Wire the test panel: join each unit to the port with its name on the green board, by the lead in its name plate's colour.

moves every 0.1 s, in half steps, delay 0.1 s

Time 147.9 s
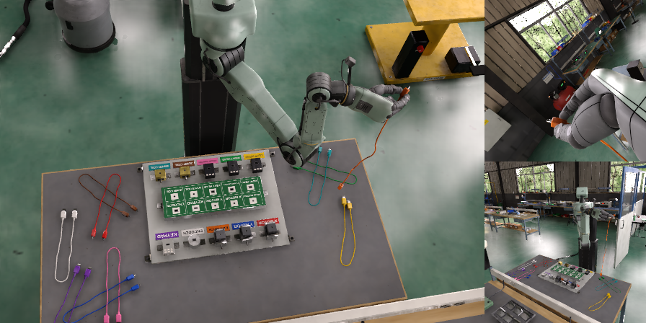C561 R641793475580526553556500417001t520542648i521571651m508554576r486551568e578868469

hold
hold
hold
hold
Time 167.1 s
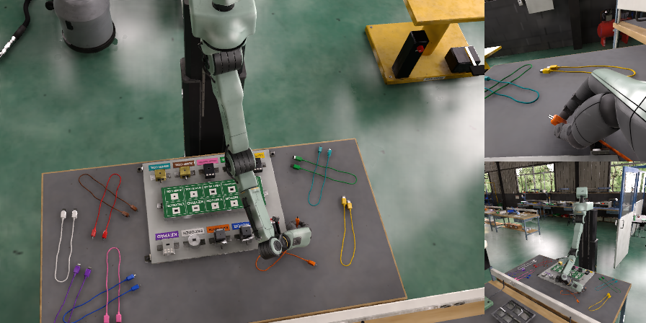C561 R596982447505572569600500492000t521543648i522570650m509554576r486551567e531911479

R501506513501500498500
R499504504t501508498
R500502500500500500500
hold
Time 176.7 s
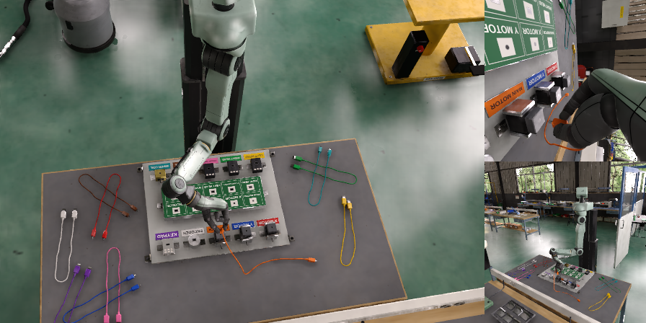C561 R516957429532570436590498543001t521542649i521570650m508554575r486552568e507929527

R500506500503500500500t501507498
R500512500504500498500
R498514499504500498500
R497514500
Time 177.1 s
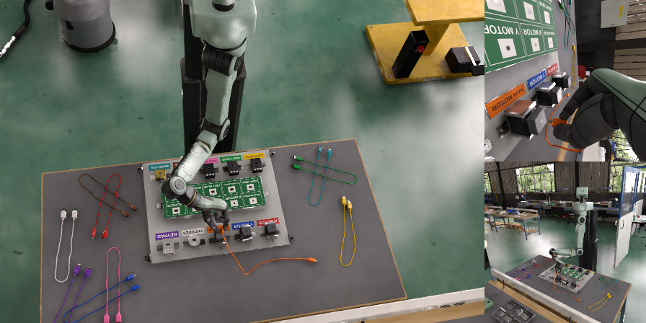C561 R517959429532570437590497543001t521542649i521570650m508554576r486552568e507929526

R499510502
R500508500
R500506500
R500506500
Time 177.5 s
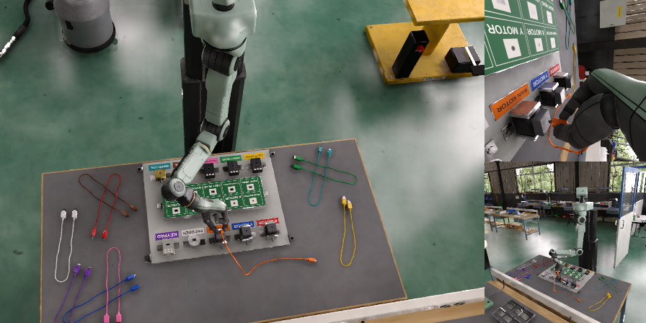C561 R516961429533571437590496543001t521542649i521570650m508554576r486552568e507929526

R500506500
R500504500
hold
R500502500
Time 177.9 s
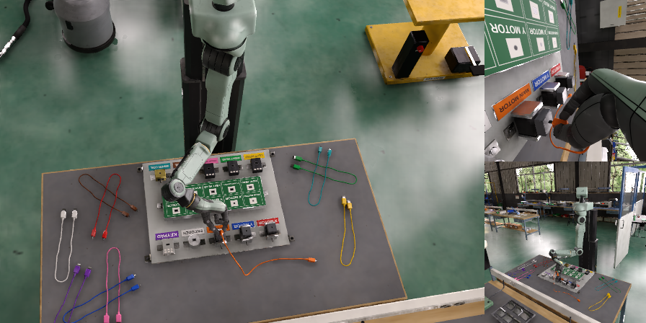C561 R516962429533571437590496543001t521542649i521570650m508554576r486552568e507929526

hold
R500502500
Rt502510497i502489496
R500504500t502512497i502487496
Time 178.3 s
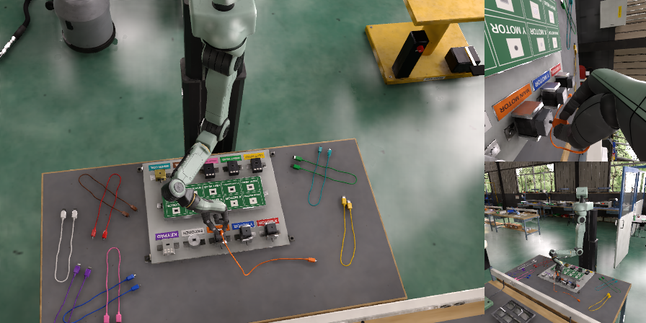C561 R516962429532571437590496543001t521542649i521570650m508554576r486552568e507929526

R500506500t502514496i502486495
R498506499t503516495i503484494
R500508497t503517495i503483494m500500499
hold
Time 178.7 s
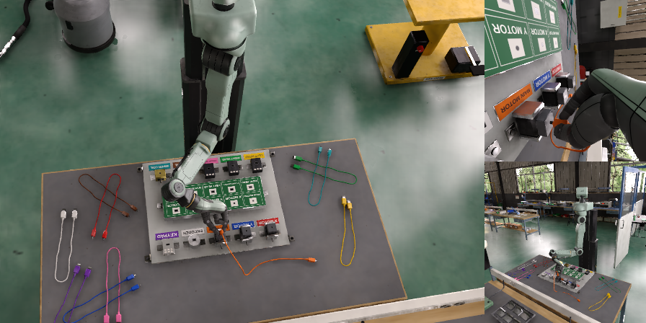C561 R516963430533571437590496543000t520542649i522570650m508554576r486552568e507929526

hold
hold
R500506500
R500508500503500500500
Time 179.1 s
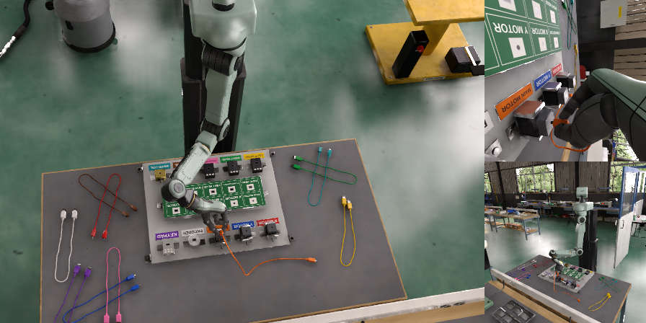C561 R516963429533571437590496543000t520543649i522570650m508554575r486552568e507929526

R500510497
R500510497
hold
hold
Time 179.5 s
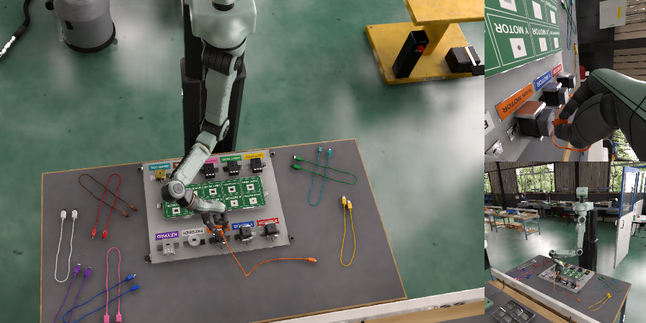C561 R516964429533571438590496543000t519543649i521570650m508554575r486552568e506929526

Rt505516495
hold
Rt504512496i502487495
R501504498t501504499i500496499
R501500498t500499500i500501500
R502492497504500501500
R501484496508498499500t500499500
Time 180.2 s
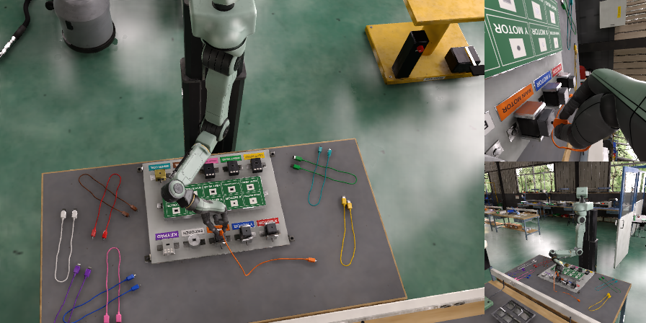C561 R516964429533571438590496543001t519542649i521571650m508554575r486552568e506929526

R501478496508498499500i500501500
R501478496508500499500t500498500i500503500
R501486498506500499500t500496500i499504500
Ri499503500m500500502r500499502
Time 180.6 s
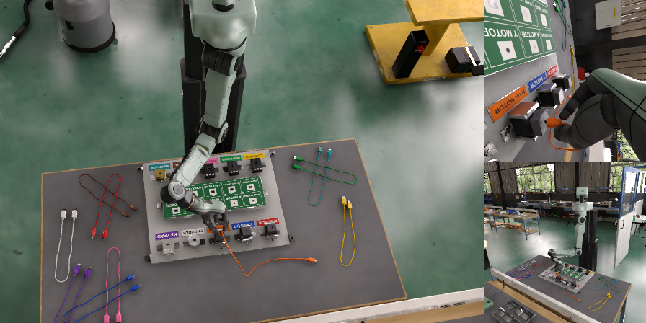C561 R516960429534575443590492543004t519540649i521573650m508554575r486552568e505928522

Rr500498506
Rm500500506r500497508
Rt500503500i500498500m500499513r500498510
R500500497t500506500i500495500
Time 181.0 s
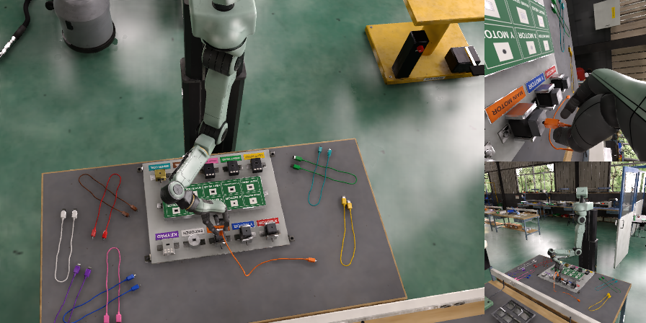C561 R516959429534575443590492543009t519537649i521576650m508554578r486550573e505928522

hold
R500500497t500505500i501494500
Rt500505500i501494500
Rt500505500i501494500
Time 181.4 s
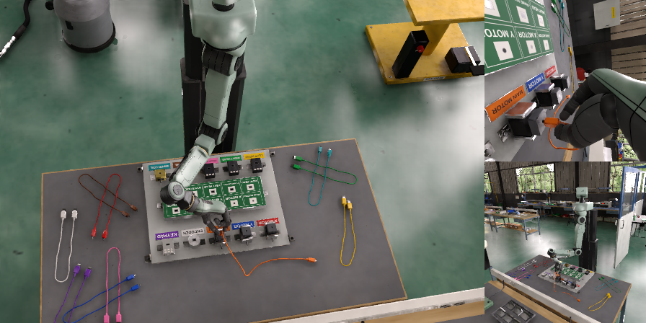C561 R516959428534575443590492543000t519543649i521571650m508553590r486549580e505928521

Rt500501499i500498499
Rt501506497i501493497m500500498r500500498
Rm500500496r500500496
Rt501506498
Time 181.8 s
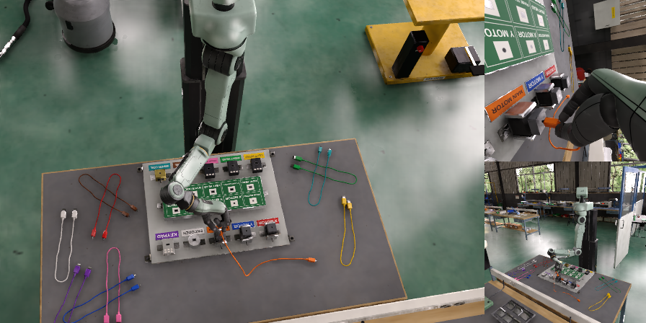C561 R516959428534575443590492543000t519545648i522568650m508553589r486549580e505928521

Rm500500497r500500497
Ri501494499
R499504502
R500506503
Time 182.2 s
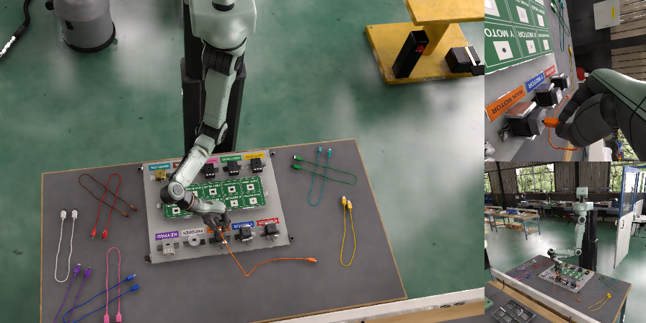C561 R516959428534575443590492543000t519546648i522567650m508553585r486549575e505928521

R499508502i501494498m500500501r500500501
R498512499
R498514499
R498516499
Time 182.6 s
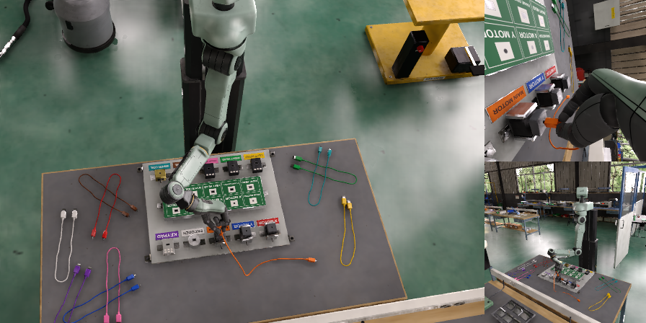C561 R516959429534575443590492543000t518546648i522567650m508553585r486549576e505928522

R498518496
R498516496502500501500
R498518496
R499520494
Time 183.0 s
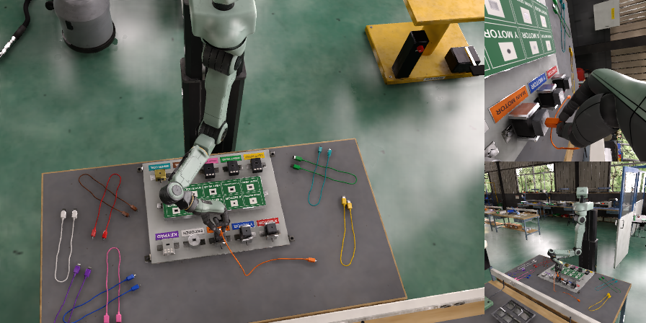C561 R516961429535575443590491543000t518547647i522569650m508553586r486549576e505928522

R499520494
hold
hold
R500510493
